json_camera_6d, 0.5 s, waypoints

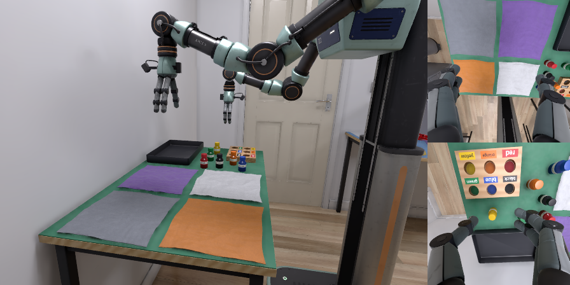R 77 -122 1233, -1 97 24, -17 23 -96, 63, tips 0 -45 146, 12 35 147, -12 35 147. L -145 -120 754, -2 97 24, 17 -24 96, 126, tips 0 75 145, 12 -74 147, -12 -74 147. Base. Camera 386, 2 -97 -24
{"right": {"position": [0.077, -0.122, 1.233], "rotation": [0.985, 0.055, -0.162, -0.170, 0.233, -0.957], "gripper": 0.063, "thumb": [0.000, -0.045, 0.146], "index": [0.012, 0.035, 0.147], "middle": [-0.012, 0.035, 0.147]}, "left": {"position": [-0.145, -0.120, 0.754], "rotation": [-0.985, -0.059, 0.161, 0.171, -0.236, 0.957], "gripper": 0.126, "thumb": [0.000, 0.075, 0.145], "index": [0.012, -0.074, 0.147], "middle": [-0.012, -0.074, 0.147]}, "base": [0.000, 0.000, 0.000]}

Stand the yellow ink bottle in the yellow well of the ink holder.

{"right": {"position": [0.036, -0.101, 1.269], "rotation": [0.985, 0.060, -0.161, -0.171, 0.237, -0.956], "gripper": 0.046, "thumb": [0.000, -0.036, 0.146], "index": [0.012, 0.032, 0.147], "middle": [-0.012, 0.032, 0.147]}, "left": {"position": [-0.145, -0.119, 0.753], "rotation": [-0.985, -0.059, 0.161, 0.170, -0.237, 0.957], "gripper": 0.126, "thumb": [0.000, 0.075, 0.145], "index": [0.012, -0.074, 0.147], "middle": [-0.012, -0.074, 0.147]}, "base": [0.000, 0.000, 0.000]}
